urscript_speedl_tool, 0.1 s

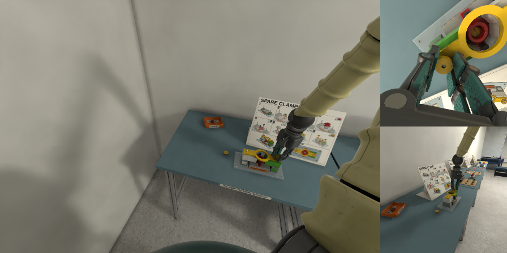R 444 585 496, 0 100 1, -35 -1 94, 24. Base. Camera 697, 0 63 78, 100 0 0

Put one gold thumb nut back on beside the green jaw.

speedl(in_tool([0.000, 0.000, 0.000, 0.00, 0.02, 2.24]), a=5)
rq_move(211)
set_base([0.000, 0.000, 0.00])
